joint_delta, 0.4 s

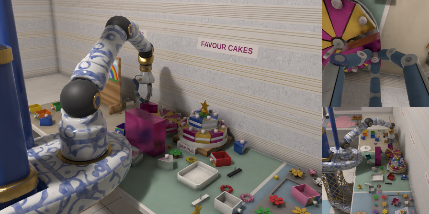R joints -30 54 -1 63 2 62 -46, 579 298 915, -1 1 -100, 27 96 1, 12, tips 0 -15 146, 12 7 145, -12 6 145. Torso joints 558. Base. Camera -321 -692 1391, 67 65 -36, 70 -71 2

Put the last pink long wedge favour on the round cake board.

R501502500506500489500488t500508496i489494494m511494494 B500500500
